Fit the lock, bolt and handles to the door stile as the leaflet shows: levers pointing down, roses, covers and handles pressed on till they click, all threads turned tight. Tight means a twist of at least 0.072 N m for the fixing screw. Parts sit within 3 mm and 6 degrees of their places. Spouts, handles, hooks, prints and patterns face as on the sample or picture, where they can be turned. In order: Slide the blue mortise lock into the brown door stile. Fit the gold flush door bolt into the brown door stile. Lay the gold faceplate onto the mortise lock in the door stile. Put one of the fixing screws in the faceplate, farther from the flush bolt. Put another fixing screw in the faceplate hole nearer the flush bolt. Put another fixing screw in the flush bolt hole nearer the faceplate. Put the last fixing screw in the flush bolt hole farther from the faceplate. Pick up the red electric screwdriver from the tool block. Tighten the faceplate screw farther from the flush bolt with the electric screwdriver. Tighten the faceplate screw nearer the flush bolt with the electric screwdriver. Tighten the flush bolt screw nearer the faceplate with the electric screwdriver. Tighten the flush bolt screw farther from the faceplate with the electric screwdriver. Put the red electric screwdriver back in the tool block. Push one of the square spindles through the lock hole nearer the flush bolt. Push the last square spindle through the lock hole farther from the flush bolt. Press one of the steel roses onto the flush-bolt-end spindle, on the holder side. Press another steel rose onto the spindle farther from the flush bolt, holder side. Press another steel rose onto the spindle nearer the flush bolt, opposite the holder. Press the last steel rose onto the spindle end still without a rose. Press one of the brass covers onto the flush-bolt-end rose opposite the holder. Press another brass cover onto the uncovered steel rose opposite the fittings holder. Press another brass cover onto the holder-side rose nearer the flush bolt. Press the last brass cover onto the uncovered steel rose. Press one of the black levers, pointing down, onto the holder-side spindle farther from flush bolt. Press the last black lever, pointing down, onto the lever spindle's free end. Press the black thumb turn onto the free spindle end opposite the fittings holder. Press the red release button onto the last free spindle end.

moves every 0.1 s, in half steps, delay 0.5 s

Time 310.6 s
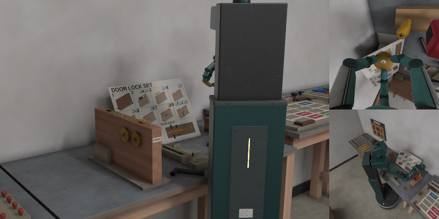C513 R554581741443582510509518402037t500474651i523513652m476514652e579597693

R484518387478492536500
R474518388476492536500
R460520392474490536500
R451522399472490536500
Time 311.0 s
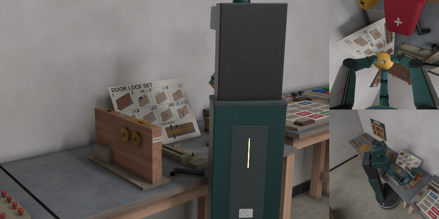C513 R558582717424565497512510401037t500474651i523513652m476514652e590605680

R437526406468490532500
R426530415462488527500
R417538426455484517500
R415544434450480507500
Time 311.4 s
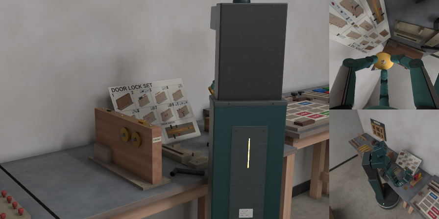C513 R554585693412544485516499401037t500474651i523513652m476514652e589616662

R415548436446478496500
R415550438443476488500
R417548436440474480500
R417546432440474472500
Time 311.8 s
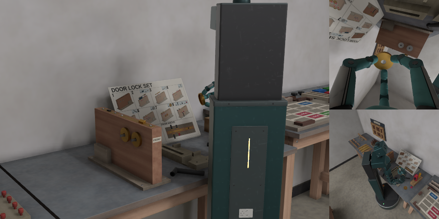C513 R540590674406520471526481405037t500474651i523513652m476514652e573624642

R417540430440478466500
R417534428441484462500
R419524423445490460500
R418516419447494460500
